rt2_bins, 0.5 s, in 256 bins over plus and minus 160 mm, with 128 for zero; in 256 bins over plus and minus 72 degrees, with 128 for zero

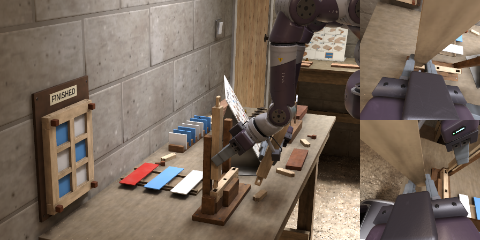R 333 260 161, -2 82 -57, 91 25 34, 29. L 446 370 179, 74 -1 -67, -1 -100 1, 29. Base. Camera 6 1791 710, 35 -89 -27, -93 -37 1

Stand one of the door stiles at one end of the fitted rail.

0 128 128 128 128 128 128 204 129 128 112 128 128 128 255 128 128 128
